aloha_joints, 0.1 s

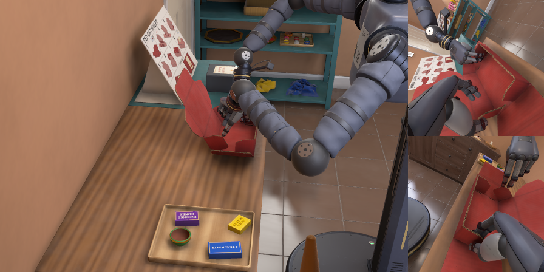R joints 83 45 -120 93 126 -34 -59, 460 -153 827, -14 1 -99, 17 99 -2, 0, tips 15 41 124, 24 52 124, 6 53 126, -10 43 56, -22 42 51. L joints 41 36 -54 107 63 -61 -46, 509 61 903, 38 -1 -93, 3 100 0, 42, tips 15 -18 124, 24 -75 125, 6 -76 125, -10 -41 62, -22 -40 56. Torso joints 735. Base. Camera 361 1552 1763, 13 -85 -51, -99 -15 0
[0.722, 0.627, -0.935, 1.863, 1.093, -1.062, -0.810, 0.44, 0.015, -0.018, 0.124, 0.024, -0.075, 0.125, 0.006, -0.076, 0.125, -0.010, -0.041, 0.062, -0.022, -0.040, 0.056, 1.457, 0.786, -2.101, 1.622, 2.205, -0.588, -1.025, 0.00, 0.015, 0.041, 0.124, 0.024, 0.052, 0.124, 0.006, 0.053, 0.126, -0.010, 0.043, 0.056, -0.022, 0.042, 0.051, 0.735, 0.000, 0.000, 0.000]

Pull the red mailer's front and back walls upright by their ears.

[0.755, 0.629, -0.922, 1.889, 1.113, -1.104, -0.783, 0.46, 0.015, -0.017, 0.124, 0.024, -0.076, 0.125, 0.006, -0.076, 0.125, -0.010, -0.041, 0.063, -0.022, -0.040, 0.058, 1.452, 0.786, -2.106, 1.623, 2.196, -0.576, -1.026, 0.00, 0.021, 0.083, 0.098, 0.019, 0.034, 0.115, 0.003, 0.029, 0.110, -0.010, 0.043, 0.056, -0.021, 0.041, 0.051, 0.734, 0.000, 0.000, 0.000]
